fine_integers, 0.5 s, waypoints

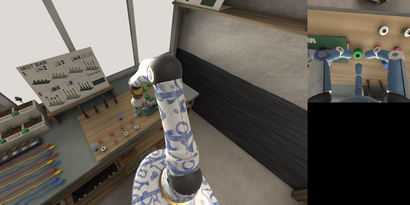R 520 46 849, 1 0 -100, 13 99 0, 34, tips 0 -25 133, 21 12 133, -22 13 133. Base. Camera 13 125 1515, 62 -22 -75, -34 -94 0
52047,4644,84916,2074,31270,50,3398,0,-2536,13277,2121,1225,13261,-2179,1251,13279,0,0,0

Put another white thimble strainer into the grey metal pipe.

41819,17045,81222,418,31397,174,3421,0,-2528,13278,2145,1248,13276,-2129,1238,13279,0,-2,-1
